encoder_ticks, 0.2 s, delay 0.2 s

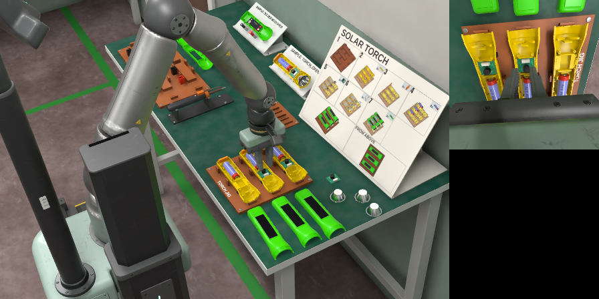R joints 84 27 1 125 -1 29 -84, 87 -406 65, 0 0 -100, -3 100 0, 18. Torso joints 493. Camera -1019 140 1206, 70 -28 -66, -44 -90 -9
3003,2350,2056,3469,2036,2373,1093,18,493

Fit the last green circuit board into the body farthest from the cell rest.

3064,2414,2055,3325,2038,2452,1030,26,493
